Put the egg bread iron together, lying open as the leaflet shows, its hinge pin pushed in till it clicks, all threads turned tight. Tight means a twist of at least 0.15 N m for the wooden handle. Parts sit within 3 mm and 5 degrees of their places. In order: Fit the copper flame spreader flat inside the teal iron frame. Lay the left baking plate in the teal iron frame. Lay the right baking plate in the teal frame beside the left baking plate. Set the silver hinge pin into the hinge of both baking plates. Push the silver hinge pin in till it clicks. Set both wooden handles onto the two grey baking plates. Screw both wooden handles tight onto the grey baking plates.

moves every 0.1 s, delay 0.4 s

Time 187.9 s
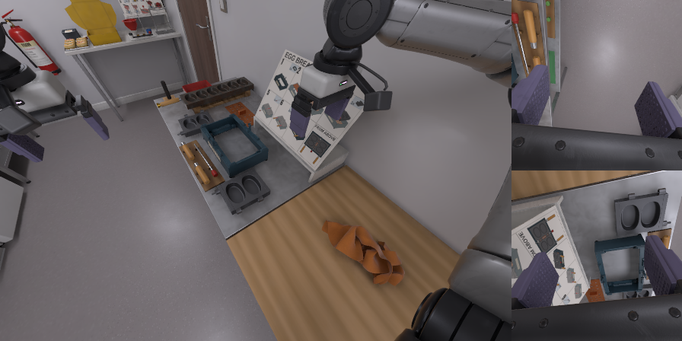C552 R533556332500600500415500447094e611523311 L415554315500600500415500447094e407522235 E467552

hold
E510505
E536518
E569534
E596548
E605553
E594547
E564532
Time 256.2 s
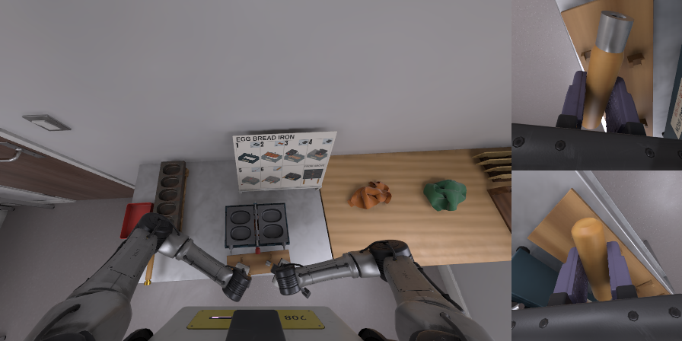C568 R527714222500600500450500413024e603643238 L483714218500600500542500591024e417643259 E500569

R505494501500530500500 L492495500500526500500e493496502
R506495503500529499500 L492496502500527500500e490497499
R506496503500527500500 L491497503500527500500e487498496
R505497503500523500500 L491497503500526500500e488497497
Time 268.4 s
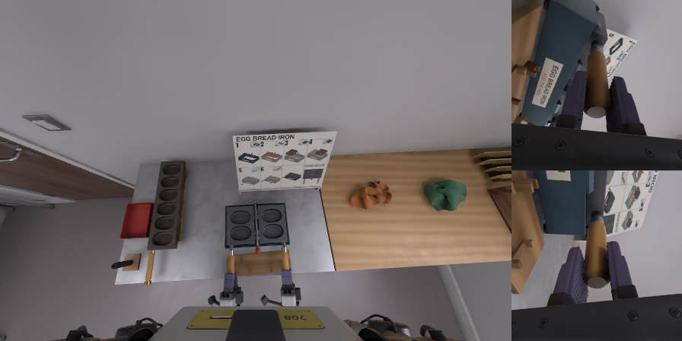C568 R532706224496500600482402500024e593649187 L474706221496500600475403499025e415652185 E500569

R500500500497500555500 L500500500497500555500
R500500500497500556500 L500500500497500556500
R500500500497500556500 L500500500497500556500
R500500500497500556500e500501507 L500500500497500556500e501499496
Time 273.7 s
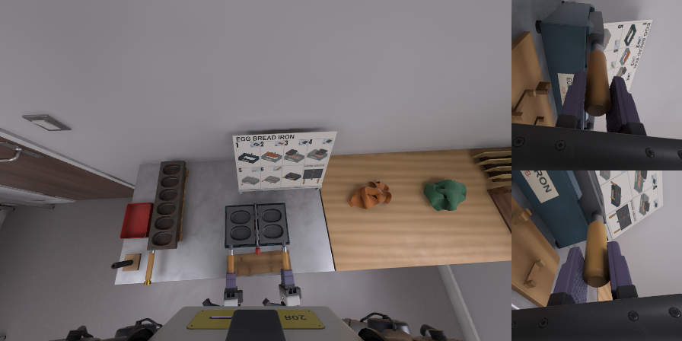C568 R532706223496500600527404501024e593649188 L474706221496500600520402501025e415651185 E500569

R500500500497500556500 L500500500497500556500
R500500500497500556500e500501507 L500499500497500555500
R500500500497500556500 L500499500497500555500
R500500500497500556500 L501500500497500556500
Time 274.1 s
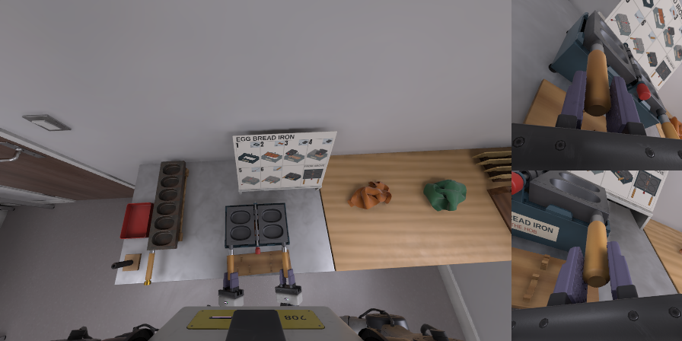C568 R532706223496500600589455504024e593650190 L474706221496500600586449504025e416650182 E500569

R500500500497500556500 L501500500498500556500
R500500500497500556500 L500499500497500556500
R500500500497500555500e500501506 L500499500497500556500
R500500500497500555500 L500500500497500555500
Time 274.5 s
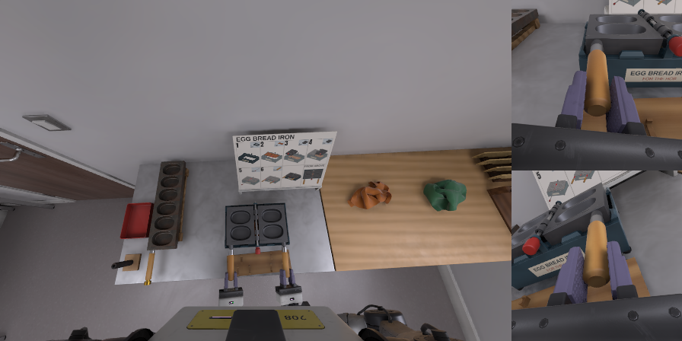C568 R532706223496500600593536504024e593651193 L474706221496500600596529504025e416650179 E500569

R500500500497500554500 L500500500497500553500e502498494
R500500500497500549510 L500500500497500550510
R500500500498500538507 L500500500498500538507
R500500500499499524500 L500500500499500523500
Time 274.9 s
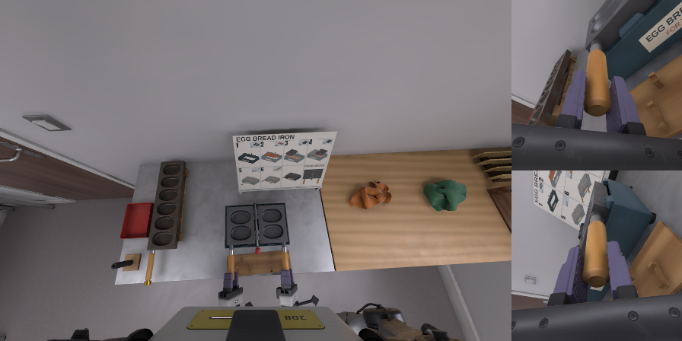C568 R532706224496500600537593502024e593651194 L474706221496500600543590502025e418648175 E500569

R500500500500499504500 L500500500500500504500
R501500500500500486500 L500500500500500487500
R500500500501500469500e500500500 L500500500501500469500
R500500500502500456500 L500500500502500456500
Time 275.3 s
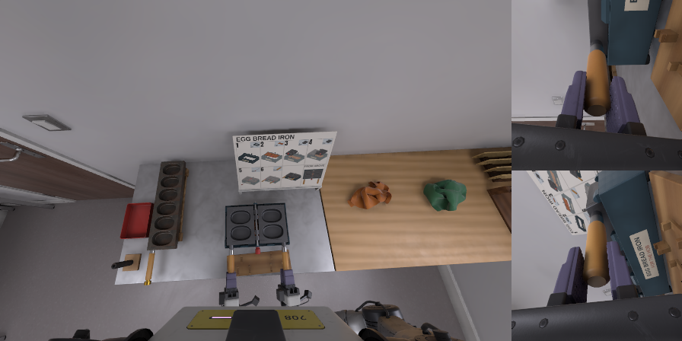C568 R532706224496500600468595499026e592651195 L474706221496500600475597499026e419647173 E500569

R500500500503500448500 L500500500503500448500
R500500500503500445500 L499500500503500446500
R500500499503500444500e500500498 L499500500503500445500
R500500500503500444500 L500500501503500444500
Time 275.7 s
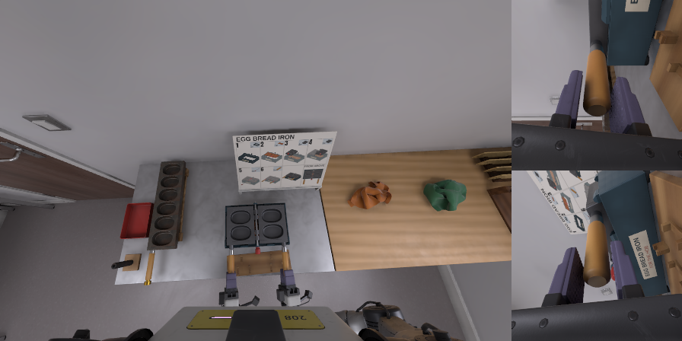C568 R532706223495500600483598499031e593651195 L474706221496500600490599499032e418648173 E500569

R500500500503500445500 L500500500503499444500
R500500499503500445500 L500500499503500444500
R500500500503500444500e500499498 L500500500503500444500e498503510
R500500501503500444500 L500500500503500444500
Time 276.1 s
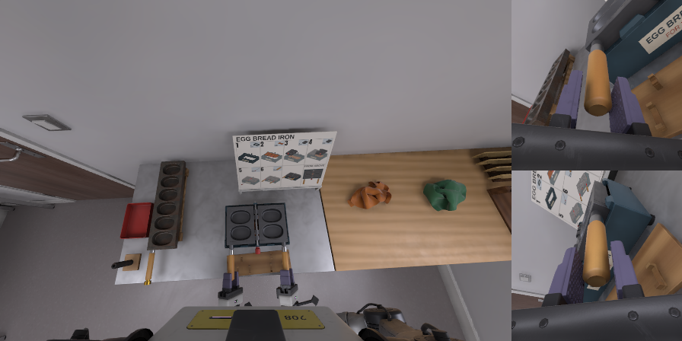C568 R532706223496500600558581502031e593651194 L474706221496500600563578502032e417649177 E500569

R500500501503499444500 L501500501503500444500
R500500499503499444500 L500500499503500445500
R500499499503500444500e500499496 L500500500503500444500
R500500500503500445500 L500500501503500444500
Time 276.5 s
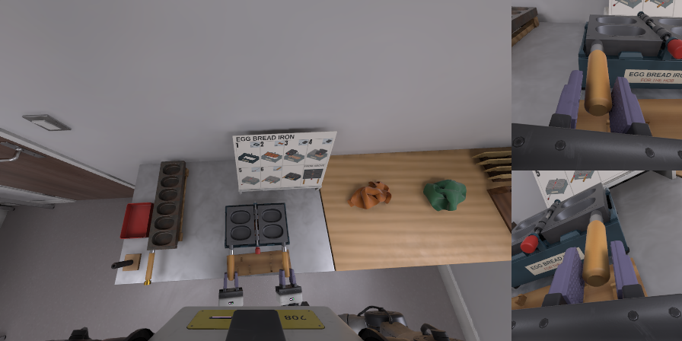C568 R532706223496500600599512504031e593651192 L474706221496500600600505504032e416650180 E500569

R500500501503500444500 L500500501503500444500
R500500500503500444500 L500500499502500445500
R499500499503500447500e500500496 L500500499502500447500e498502508
R500500500503500451487 L500500500503500451487
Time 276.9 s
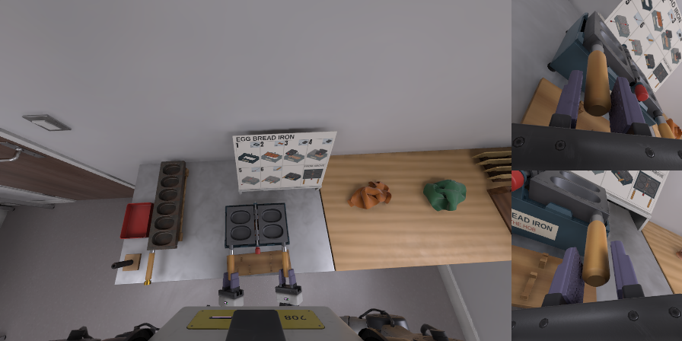C568 R532706223496500600576435503031e593650190 L474706221496500600571430503032e416651183 E500569

R500500501502500462500 L500500501502500462500
R500500499501500475500 L500500500501500475500
R500500499500500488500 L500500500501500488500
hold
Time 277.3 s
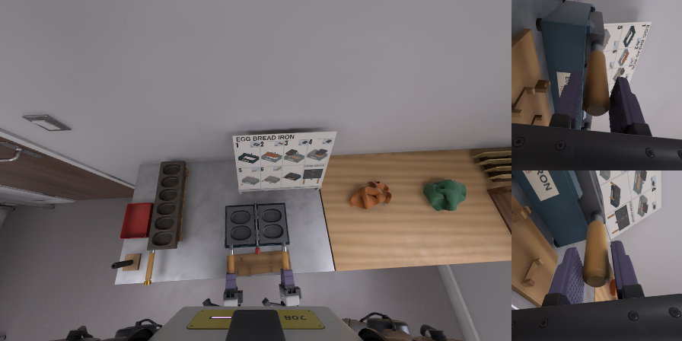C568 R532706223496500600504400500031e593650188 L474706221496500600498400500032e416652186 E500569

L500499501500500499500
R500500500500500500500
hold
hold
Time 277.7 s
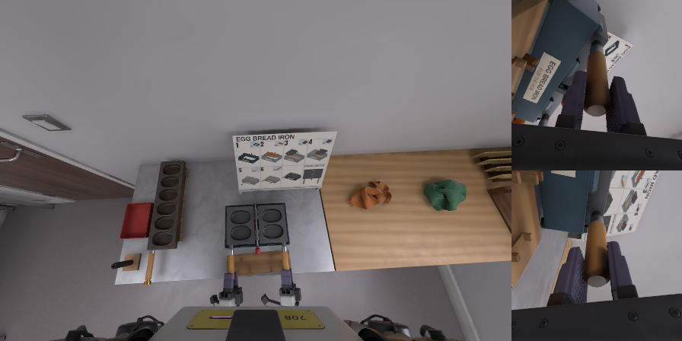C568 R532706223496500600464407499024e593649186 L474706221496500600458409498025e415652187 E500569

R500500500500500508500 L500500501500500508500
R500500500499500518500 L500500501499500519500
R500500500498500532500 L500499501498500533500
R500500500498500544500e501501507 L500500501498500544500
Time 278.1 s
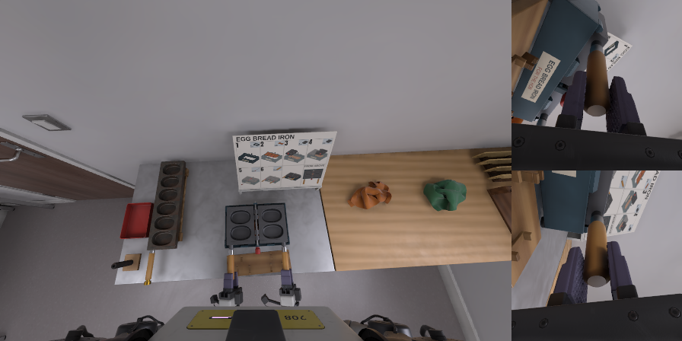C568 R532706223496500600464407499024e593649186 L474706221496500600458409498024e415652187 E500569

R500500500497500551500 L500500501497500551500
R500500500497500555500 L500500501497500554500
R500500500497500556500 L500500500497500555500
R500500500497500556500e501501507 L500500500497500556500e501499496
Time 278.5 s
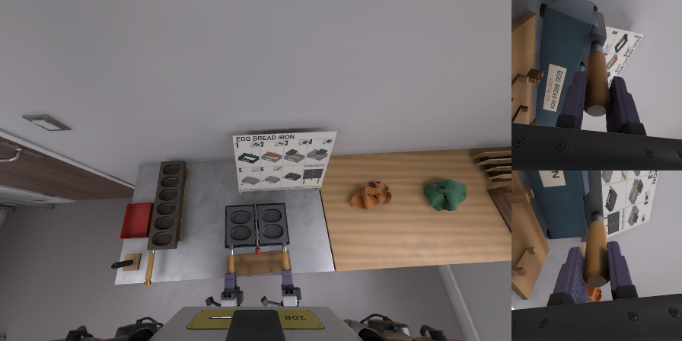C568 R532706223496500600498400500024e593649187 L474706221496500600492400500024e415652186 E500569

R500500500497500556500 L500500500497500556500
R500500500497500556500 L500500500497500556500
R500500500497500556500 L500500500497500556500
R500500500497500555500 L500500500497500556500
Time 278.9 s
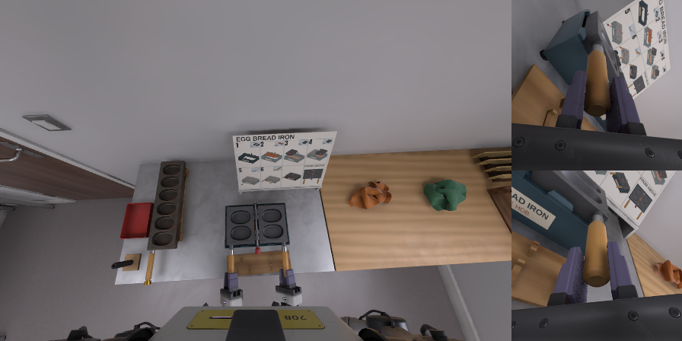C568 R532706223496500600571430503024e593650189 L474706221496500600566425503024e416651183 E500569

R500500500497500555500e500501507 L500500500497500556500
R500500500497500556500 L500500500497500556500
R500500500497500556500 L500500500497500556500e501499495
R500500500497500556500 L500500500497500556500
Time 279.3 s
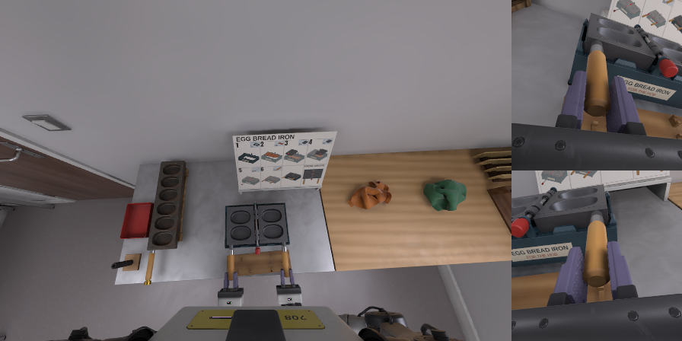C568 R532706224496500600600505504024e593650191 L474706221496500600600498504024e416650181 E500569

R500500500497500556500 L499500500497500556500
R500500500497500556500 L499500500497500555500
R500500500497500554500e500501505 L499500500497500553500
R500500500497500549510 L500500500498500549510
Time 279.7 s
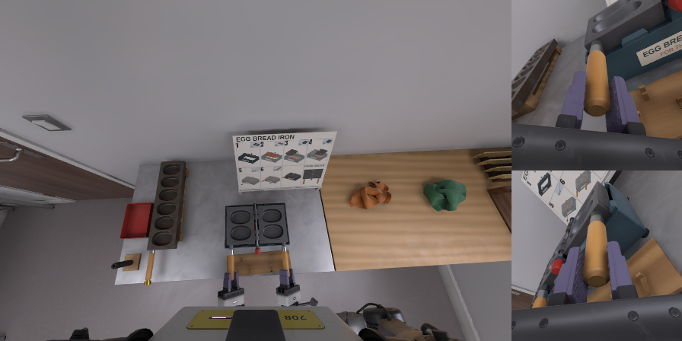C568 R532706224496500600571570503024e593651194 L474706221496500600576565503024e417649178 E500569

R500500499498500537507 L500500500498500538507
R500500499499500523500 L500500500499499524500
R500500500500500505500 L500500500500499504500
R500500501500500487500 L500499500500500486500
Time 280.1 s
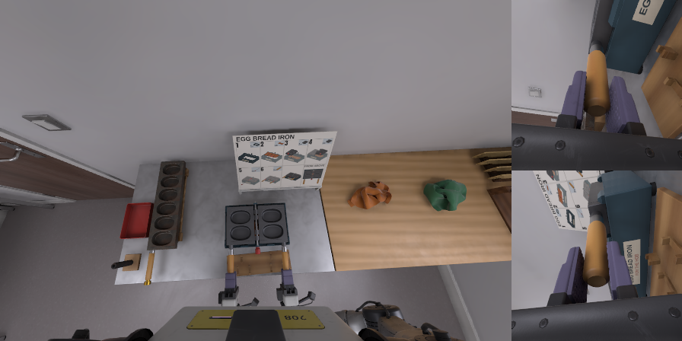C568 R532706224496500600497600500024e593651195 L474706221496500600504600500024e418648174 E500569

R500500500501500469500 L500500500501500469500
R500500500502500456500e500499500 L500500499502500456500
R500500500503499448500 L501500500503500448500
R500500500503499445500 L500500501503500446500e496504512
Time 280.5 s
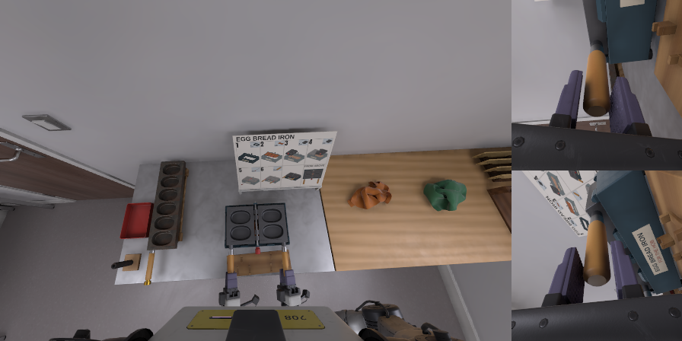C568 R532706224496500600465594499031e592651195 L474706221495500600472596499031e419647172 E500569

R500500499503500444500 L499500500503500445500
R500500500503500444500 L499500500503500444500
R500500500503500445500e500500498 L500500500503500444500
R500500500503500445500 L501500500503500444500
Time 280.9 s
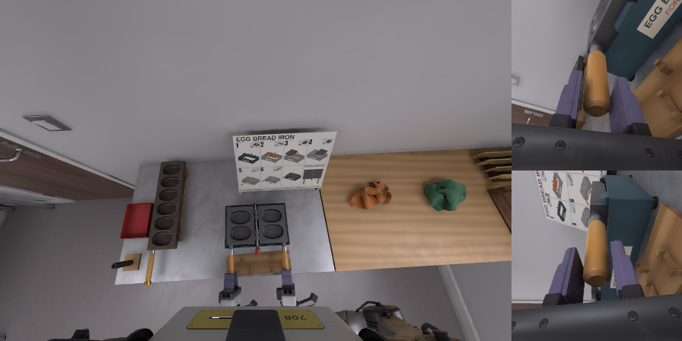C568 R532706224495500600530595501031e593651195 L474706221496500600537593501031e418648175 E500569

R500500501503500444500 L501500500503500444500
R500500500503500444500 L500500500503499445500
R500500500503500444500 L500500500503500445500
R500500499503499444500e500499498 L500500500503500444500
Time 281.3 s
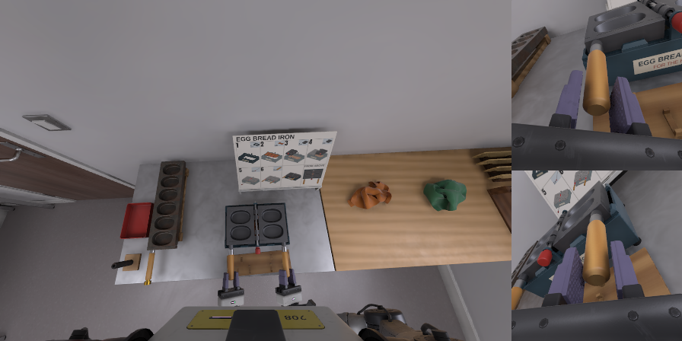C568 R532706223496500600591542504031e593651193 L474706221496500600593535504031e416649179 E500569

R500500500503499444500 L499500500503500444500
R501500501503500444500 L500500501503500444500e499503509
R500500500503500445500 L500500500503500444500
R499500499503500445500 L500500500503500445500
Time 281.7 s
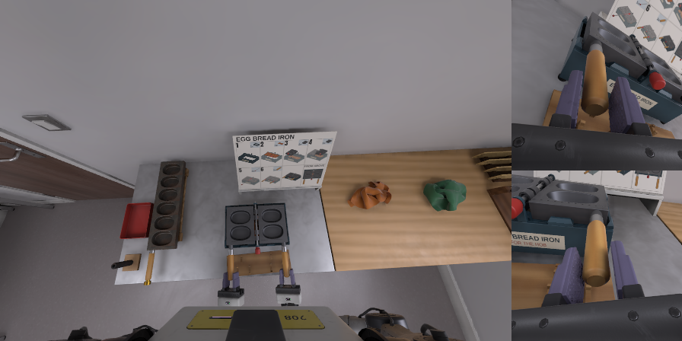C568 R532706224496500600592461504031e593650191 L474706221496500600589455504031e416650181 E500569

R500499499503500446500 L500500500502500447500
R500500500503500451487e500499498 L500500500502500451487
R500500500502500462500 L500500500502500462500
R500500501501500476500 L500500500501500476500
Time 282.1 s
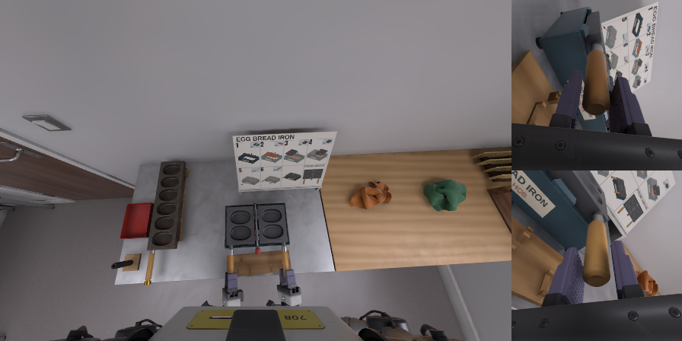C568 R532706224496500600534406502031e593650189 L474706221496500600527404501031e416651185 E500569

R500500500500500496500 L500500500500500495500
R500500500499500514500 L500500500499500513500
R500500500498500531500 L500500500499500531500
R500500500498500544500 L500500500498500545500e501500498
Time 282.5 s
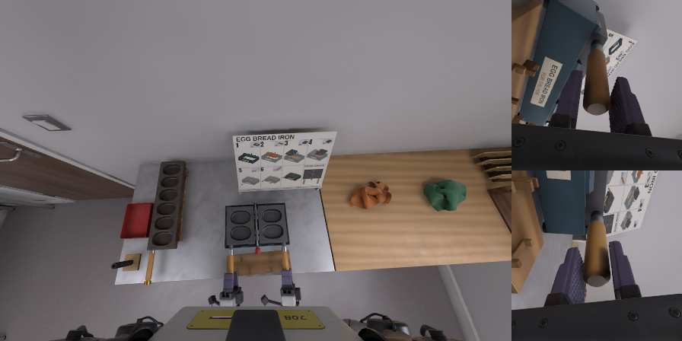C568 R532706224496500600470404499024e593649187 L474706221496500600465407499031e415652186 E500569

R500500500497500552500 L500500500497500552500
R500500500497500555500 L500500500497500554500
R500500499497500555500e501502508 L500500500497500555500
R500500499497500555500 L500499500497500556500
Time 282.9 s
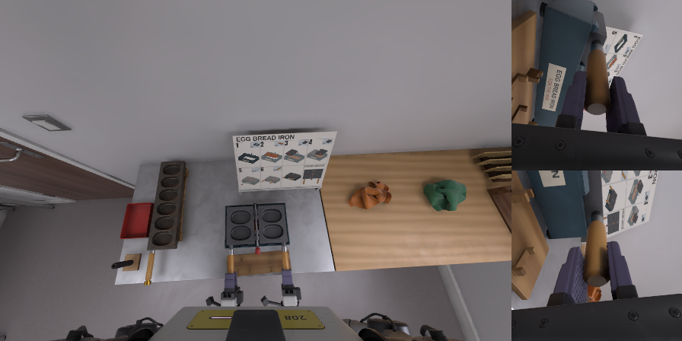C568 R532706224496500600498400500024e593649187 L474706221496500600491400500025e415652186 E500569

R500500499497500556500 L500499500497500556500
R500500499497500556500 L500500500497500556500
R500500499497500556500 L500500500497500556500e502499496
R500500499497500556500 L500499500497500556500
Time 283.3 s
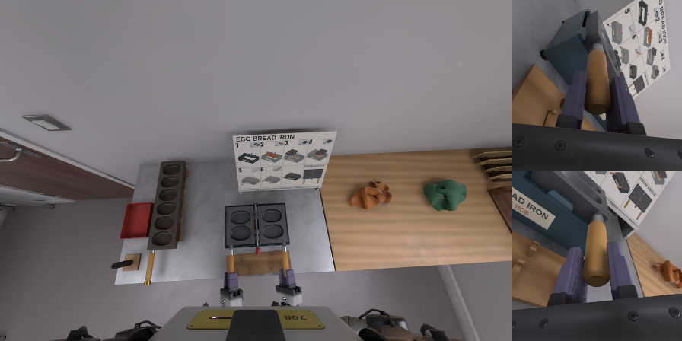C568 R532706224496500600571430503024e593650190 L474706221496500600566425503024e416651184 E500569

R500500499497500556500e500501506 L500499500497500556500
R500500499497500556500 L501500500497500556500
R500500499497500556500 L501500500497500555500
R500500499497500556500 L500499500497500555500
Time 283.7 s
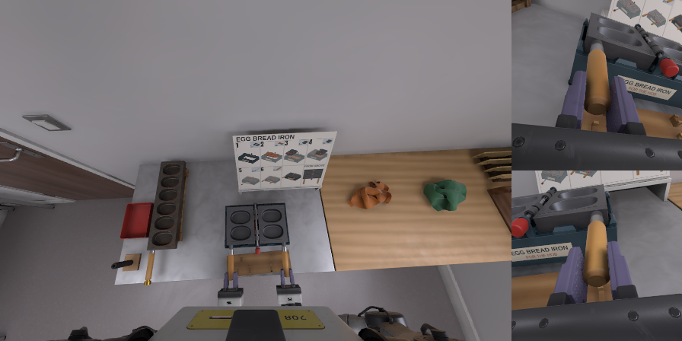C568 R532706224496500600600505504024e593650192 L474706221496500600600498504024e416650181 E500569

R500500499497500556500 L500499500497500556500
R500500499497500555500e500501506 L500500500497500556500
R500500499497500553500 L500500500498500553500
R500500499497500549510 L500500500498500549510e502498495
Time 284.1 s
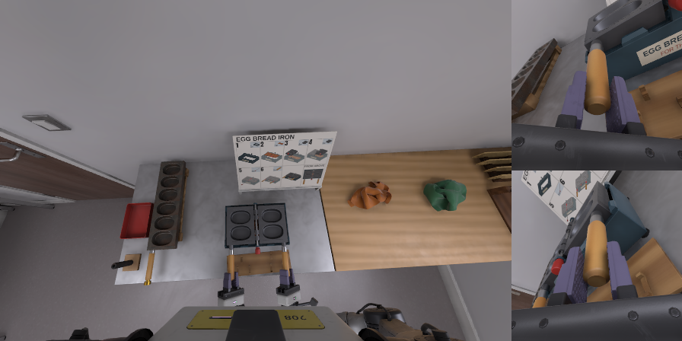C568 R532706224496500600571570503024e593651193 L474706221496500600576565503024e417649178 E500569

R500500499498500538507 L500500500498500538507
R500500499499500525500 L500500500498500525500
R500500499499499513500 L500500500499500513500
hold
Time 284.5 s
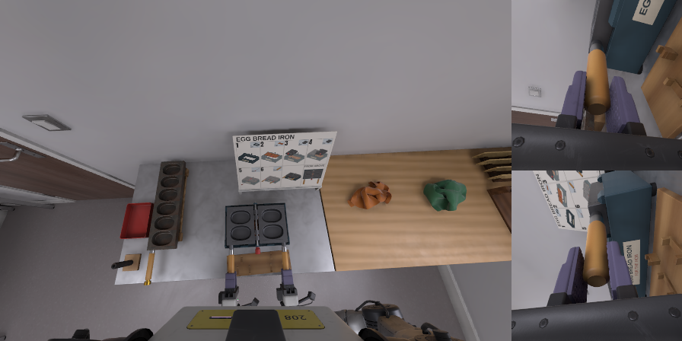C568 R532706224496500600489599499024e592651195 L474706221496500600496600500024e418648174 E500569

R500500501500500500500
R500500501
hold
hold
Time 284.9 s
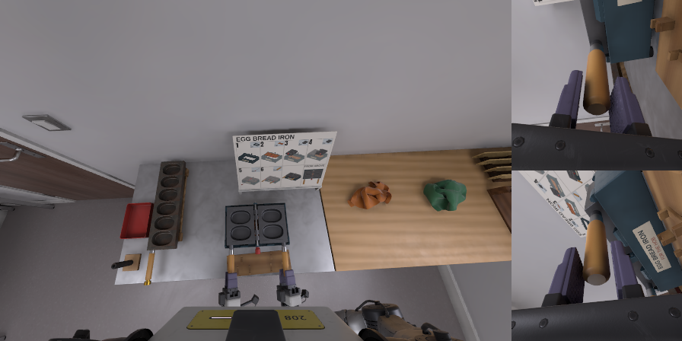C568 R532706223495500600457590498031e593651196 L474706221496500600464593498031e418647173 E500569

R500500500501500492500 L500500500501500492500
R500500500501500482500 L500500500501500482500
R500499500502500468500 L500500500502500468500
R500499500502500456500e501499500 L500500500502500456500
R500500500503500448500 L500500500503500448500
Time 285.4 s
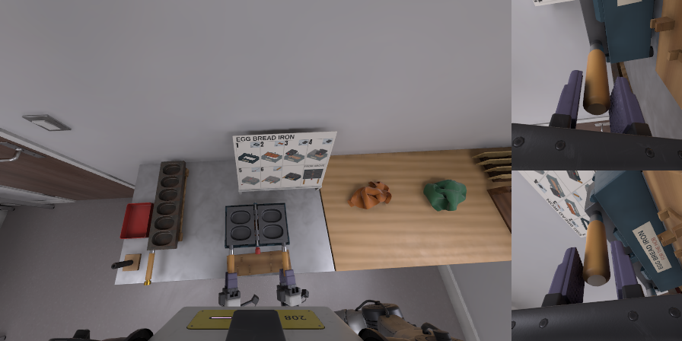C568 R532706224496500600458591498031e593651196 L474706221496500600464593498031e418647172 E500569

R500500500503500445500 L499500500503500445500
R500500500503500445500 L500500500503500444500
R500500500503500444500 L500500500503500444500
R500500500503500444500e500500499 L500500500503500445500e497504510
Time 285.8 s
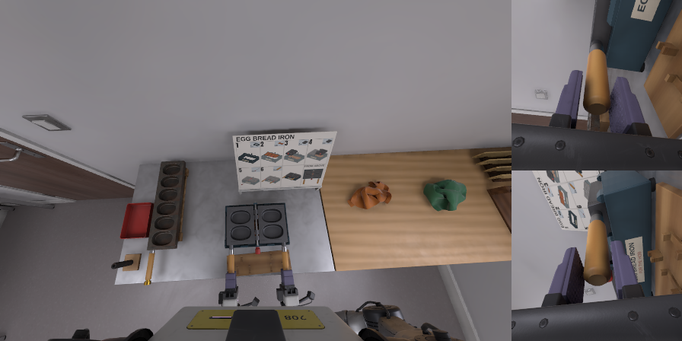C568 R532706223496500600501600500031e593651195 L474706221496500600507600500031e418648175 E500569

R500500499503500444500 L500500500503500445500
R500500501503500445500 L500500501503500444500
R500500500503500444500 L501500500503500444500
R500500500503500444500 L500500500503500444500
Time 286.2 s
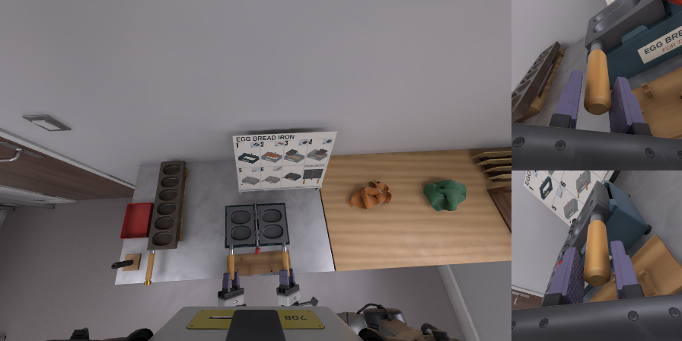C568 R532706224496500600574568503031e593651193 L474706221496500600578562503031e417649178 E500569

R500500499503500444500e500499498 L500500500503500444500
R500500500503500445500 L500500500502500445500
R500500501503500445500 L500500501503500445500
R500500500503500444500 L500500500503500444500
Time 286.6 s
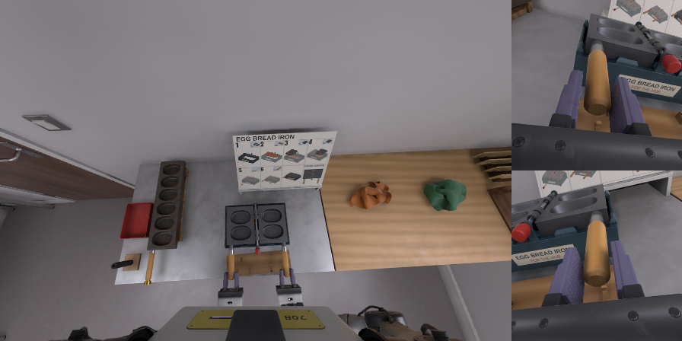C568 R532706224496500600600491504031e593650192 L474706221496500600599484504031e416650181 E500569

R500500499502500444500 L500500499503500444500e499502508
R500500499502499446500 L500500500503500446500
R500500500503499451487e501499498 L500500501502500451487
R501500500502500462500 L500500500502500463500
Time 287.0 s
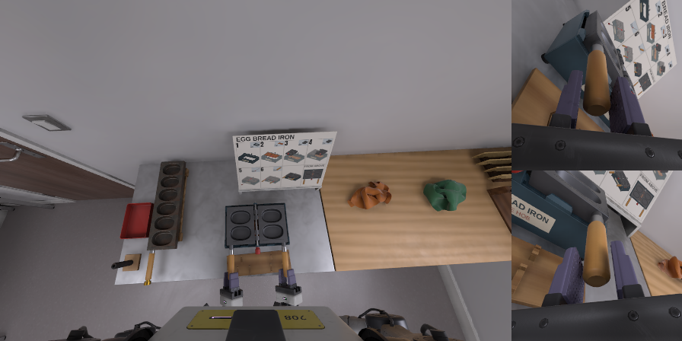C568 R532706224496500600561421502031e593650190 L474706221496500600555417502031e416651184 E500569

R500500500501500477500 L500500500501500477500
R500500500500500496500 L500500500500500495500
R500500500499500513500 L500500500499500513500
R500500500498500531500 L500500500499500531500
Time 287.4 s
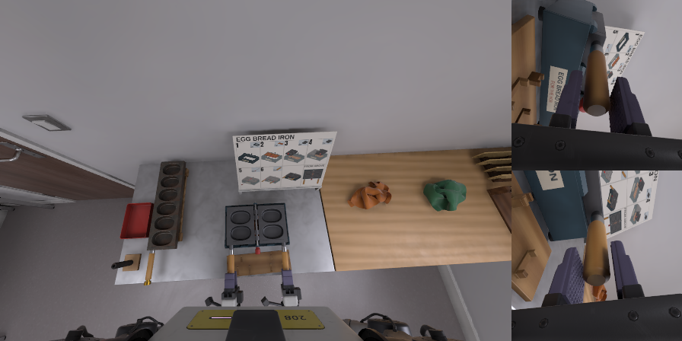C568 R532706223495500600487401499031e593649188 L474706221496500600480402499031e415652186 E500569

R500500500498500544500 L500500500498500544500
R500500500497500552500e500502507 L500500500497500552500
R500500500497500555500 L500500500497500555500
R500500500497500556500 L500500500497500556500e500499497
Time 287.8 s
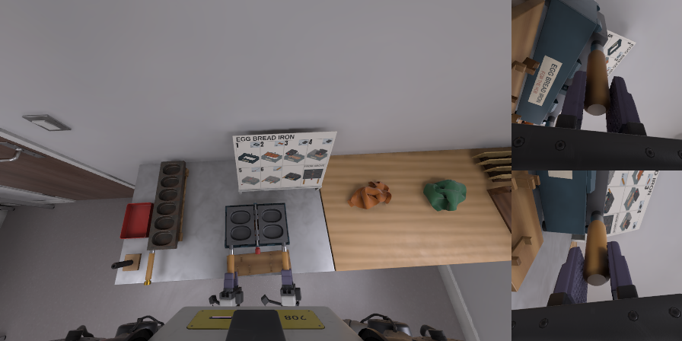C568 R532706224496500600476403499024e593649187 L474706221496500600469405499025e415652187 E500569

R500500500497500555500 L500500500497500555500
R500500500497500556500 L500500500497500556500
R500500499497500556500e500502506 L500500500497500556500
R500499499497500556500 L500500499497500556500
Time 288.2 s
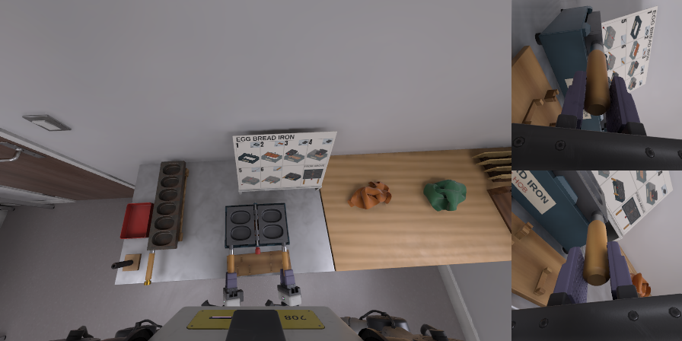C568 R532706224495500600546411502024e593650189 L474706221496500600540409502024e416651184 E500569

R500499499497500556500 L500500499497500556500
R500500499497500556500 L500500499497500556500
R500500499497500556500 L500500499497500556500e502498495
R500499499497500556500 L500500499497500556500
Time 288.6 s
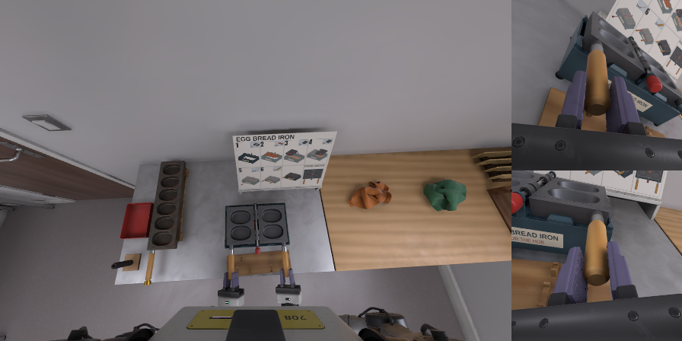C568 R532706224496500600597474504024e593650191 L474706221496500600595468504024e416651182 E500569

R500500499497500556500e500501507 L500500499497500556500
R500500499497500556500 L500500499497500556500
R500500499497500555500 L500500499497500555500
R500500499497500553500 L499500499497500553500
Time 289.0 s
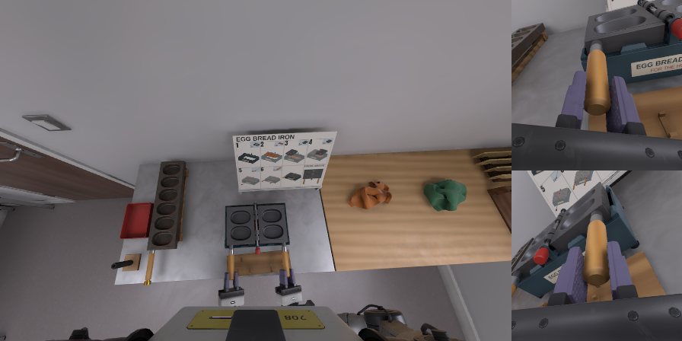C568 R532706224496500600589545504024e593651193 L474706221496500600592539504024e416649179 E500569

R500500499497500549510 L499500499498500549510
R500500499498499538507 L500500499498500538507
R500500499499499524500 L500500499499500524500
R500500500499500504500e500500503 L500500499500499504500
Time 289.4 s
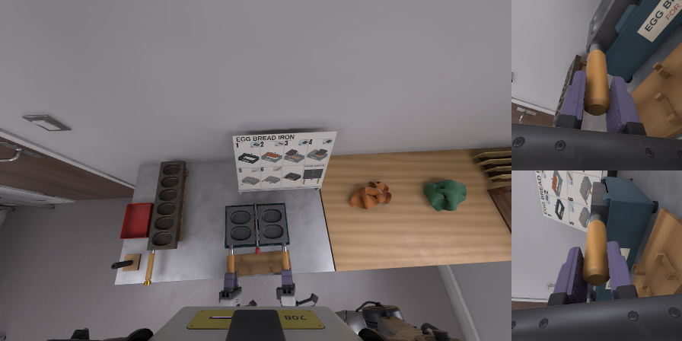C568 R532706224496500600517599501024e592651195 L474706221496500600524597501024e418648175 E500569

R500500501500500486500e500500503 L500499500501499486500
R500500501502500469500 L500500501501500469500e496503508
R500500499503500456500 L500500500502501456500
R500500499503500449500 L500500500503500448500
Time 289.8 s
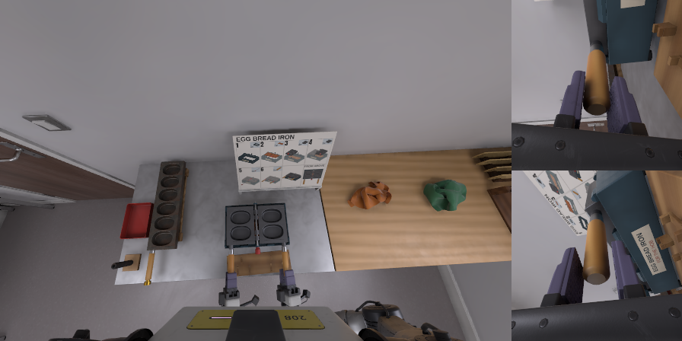C568 R532706223495500600464593499033e593651195 L474706221496500600471596499027e419647172 E500569

R501500500503500446500 L500500500503500446500
R500500500503500444500e500499498 L500500501503500445500
R499500500503500444500 L499500500503500444500
R500500500503500444500 L500500500503500444500
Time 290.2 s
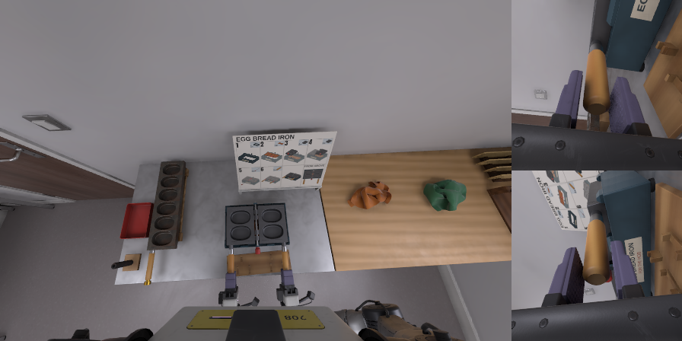C568 R532706223496500600501600500031e593651195 L474706221496500600508600500031e418648175 E500569

R501500500503500444500 L500500500503500444500
R500500500503500444500e501500498 L501500500503500444500
R500500500503500445500 L500500500503500445500
R500500500503500445500 L500500500503500445500e498503510
